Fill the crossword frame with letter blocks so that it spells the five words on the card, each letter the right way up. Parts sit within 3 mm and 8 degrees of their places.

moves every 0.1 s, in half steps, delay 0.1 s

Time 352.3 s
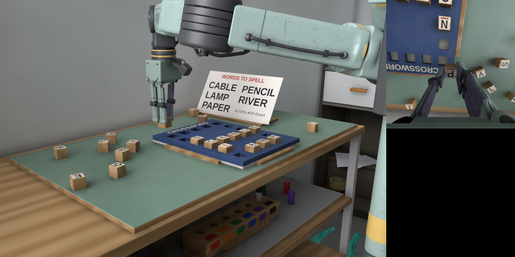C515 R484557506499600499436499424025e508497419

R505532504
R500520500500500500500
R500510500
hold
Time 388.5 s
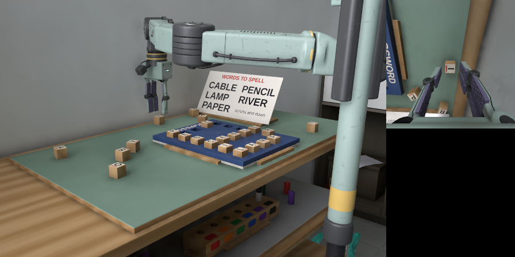C515 R472564560500600500421500562040e501509475

R500524500500500500476
R500516500
R500508500
R500504500
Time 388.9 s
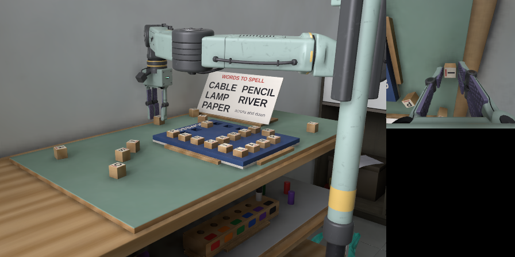C515 R472569560500600500421500562029e501512475

hold
hold
R502480499
R505458497
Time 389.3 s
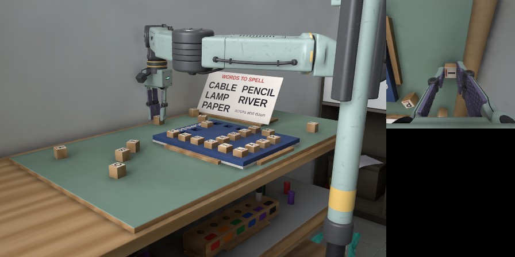C515 R472569560500600500421500561025e501512475

R522440490500502500500e499468481
R548440478e497466468
R580462460500504500500e494480440
R607486447501506498500e494496427
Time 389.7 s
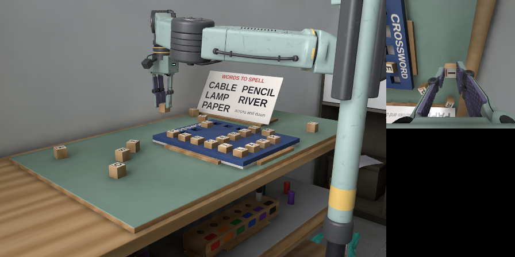C515 R480557557499600500422499562025e501507471

R618496442499506498500e496498432
R623500440499506498500e499502437
R623502440499506498500e501506446
R621502441499506498500e502500455
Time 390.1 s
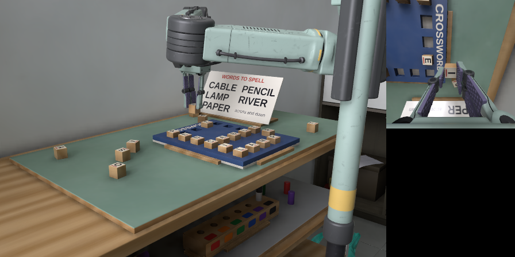C515 R505557544499600501425499566025e500506456

R606502449499506498500
R584506460
R553520476499502498500
R524530490499502498500
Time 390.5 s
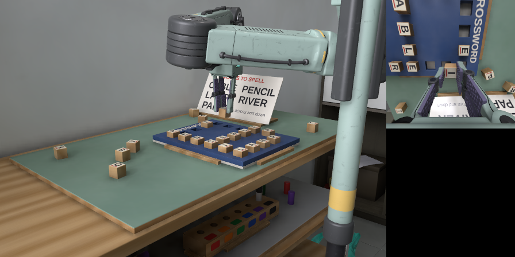C515 R525557534499600500427499568025e500506448

R509530498
R502522501
R500510500
hold
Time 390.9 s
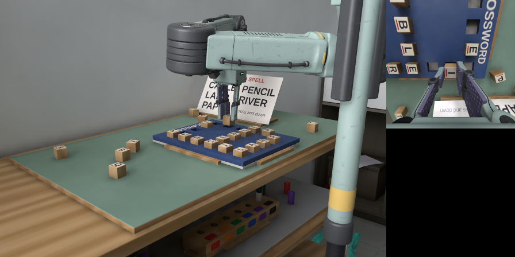C515 R527563534500600500428500569025e500509448

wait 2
R500502500
R500504500
R500508500
R500510500
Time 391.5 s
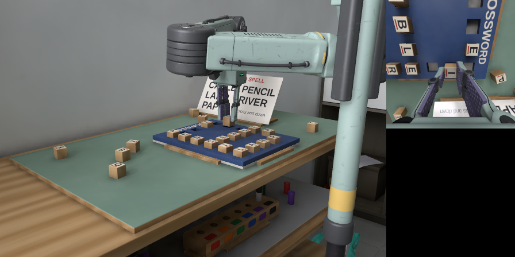C515 R527563534500600500428500569025e500510448

R500510500
R500510500
R500510500e501496498
R500510500e501496498
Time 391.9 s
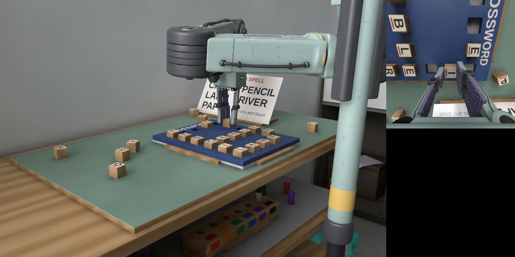C515 R527566533500600500428500569025e500511448

R500506500e500502500
R500504500500500500510
R500502500500500500508
hold
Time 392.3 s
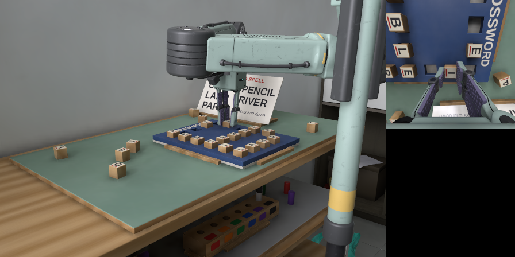C515 R527567534500600500428500569026e500511447

hold
hold
hold
R500484500
R496470505500500500507
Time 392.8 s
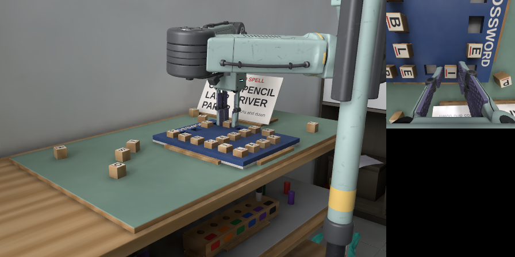C515 R527567534500600500428500569033e500511447

R489464524500504500500
R478466548500506500500
R462480574500510500500e498486566
R451492598500512500500e501488585
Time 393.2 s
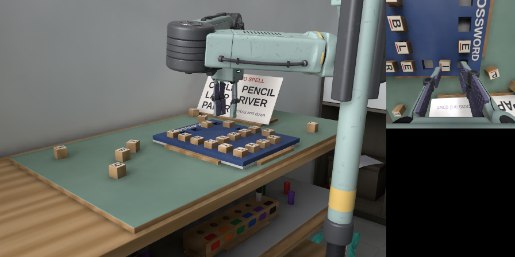C515 R524560539500600500429500571040e500508452

R446500607500514500500e505494593
R446502609500514500500e510502596
R444502607502514501500e516502598
R444504609502514501500e522498596
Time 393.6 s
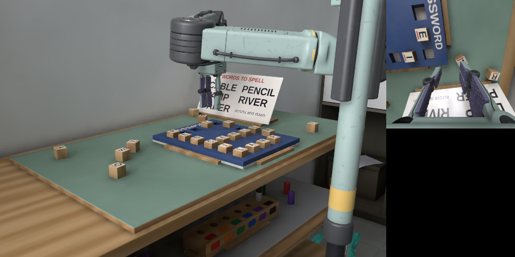C515 R513559560501600499436501577040e501507472

R448510602503514503500
R455516593503512503500
R468518562501508502500
R482514532501504502500
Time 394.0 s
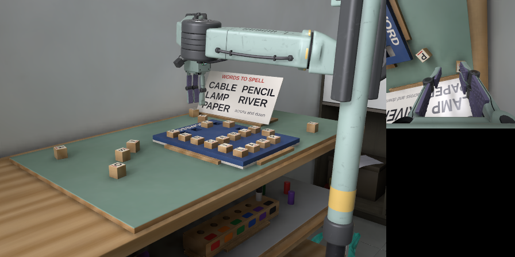C515 R503561582501600499444501583040e507508492

R492506512
hold
hold
hold
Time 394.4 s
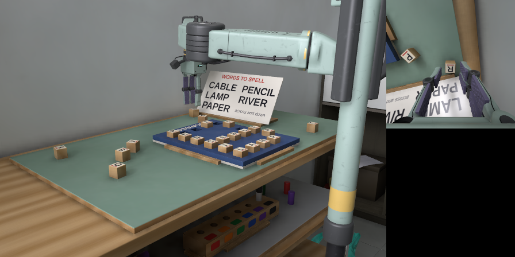C515 R500563586500600500446501584040e508509497

R500514500
R500526500500502500500
R502530501
R502524501500500500476e499504496
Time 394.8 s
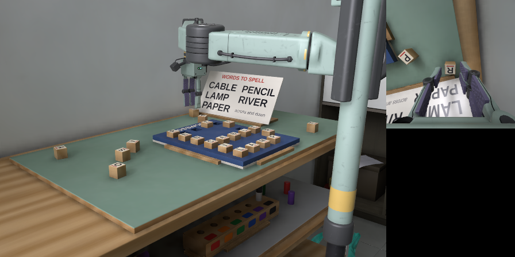C515 R500565586500600500446500584040e508510497

R500518500
R498510499
hold
hold
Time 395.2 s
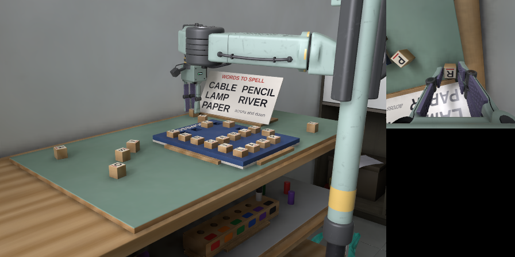C515 R500569586500600500446500584028e508511496

hold
R501480498
R503458497500496500500
R506440485500482500500
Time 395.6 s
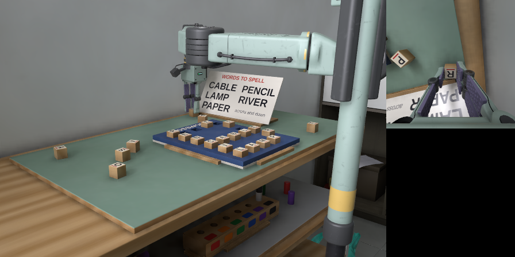C515 R500568586500600500446500584025e508511496

R511440470500464500500
R519460447500440500500e481474444
R530486432500420500500e476486431
R533498422499410498500e476498423
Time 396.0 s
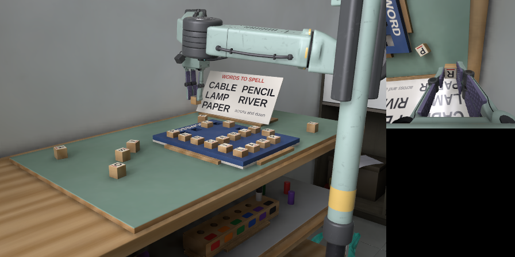C515 R503557580499600500426499567025e506505490

R534502418499404498500e480498424
R534502416499402498500e485494423
R534500416499402498500e488494424
R534500418499404498500e492492425
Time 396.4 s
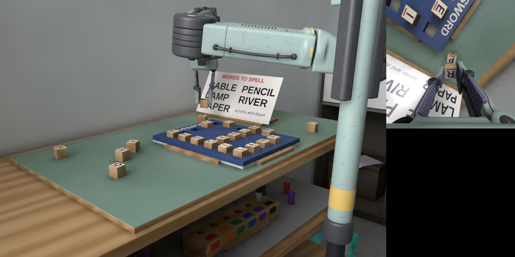C515 R510557563499600501400499505025e501504473

R533502422499408498500e496488426
R529504429498416499500e499490437
R524506445499434498500e501496452
R516520467499460498500e501502469
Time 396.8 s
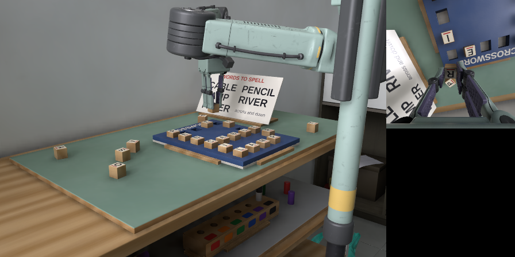C515 R517557546499600500419500442025e500502457

R506532485498482499500
R501532496500494500500
R500522500
hold
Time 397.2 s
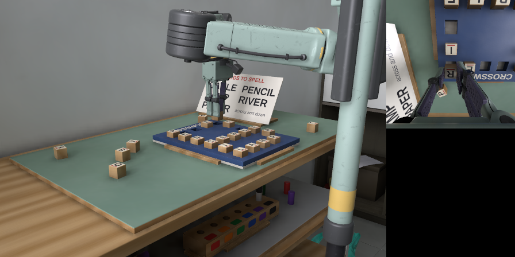C515 R519562542500600500431500427025e500504453

R500502500
hold
hold
R500502500
R501504498
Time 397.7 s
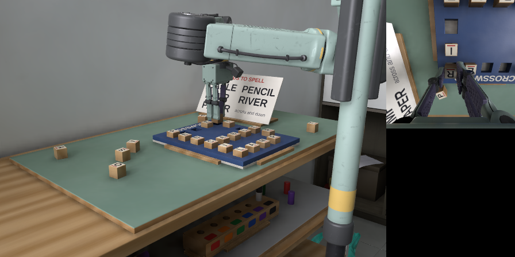C515 R519563542500600500431500427025e500504453

R499506498
R498508499
R500510500
R502510501
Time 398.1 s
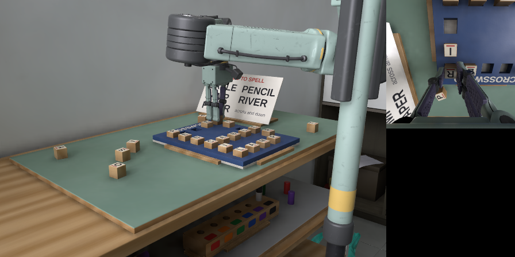C515 R519565541500600500431500428025e500505453

R500512500
R500512500
R500508500
R500504500
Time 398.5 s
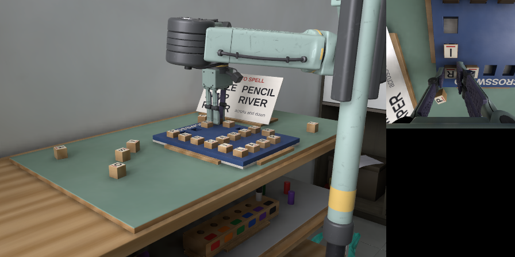C515 R519567541500600500431500428025e500507453

R500502500500500500510
R500500500500500500508
hold
hold
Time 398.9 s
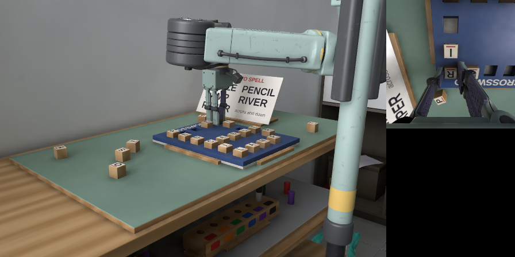C515 R519567541500600500431500428033e500507453

R500500500
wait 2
R499484502
R496468507500496500505
R484462529500482500500e502474530
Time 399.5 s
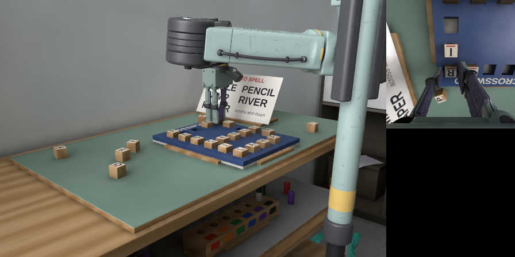C515 R519565542500600500431500427033e500506453

R470468554500466500500e502474551
R458486575500452500500e503486570
R453504584500446500500e505500578
R465514565500460500500e504506557
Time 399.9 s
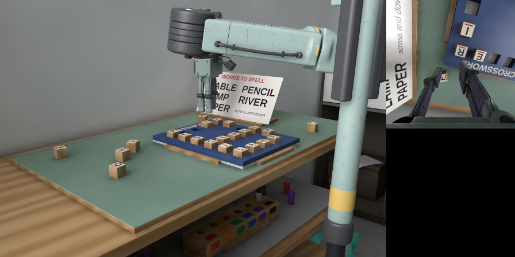C515 R512560554500600500454500411038e500502462

R479516536500478500500
R490510514501490502500
hold
hold
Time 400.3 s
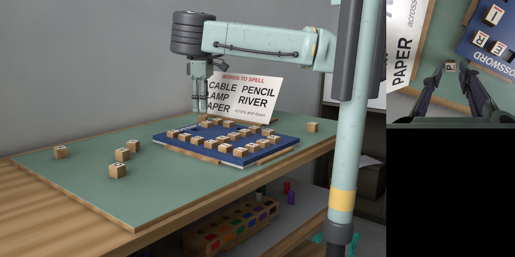C515 R508563561500600500468500405038e501503472

R500500500
R500502500
R502514501
R504526499
R504528499
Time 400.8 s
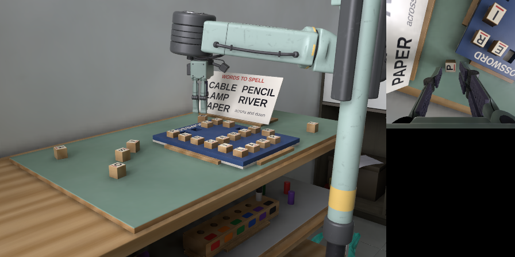C515 R508564561500600500468500405038e501504471

R502524501500500500478
R500518500
R500510500
hold
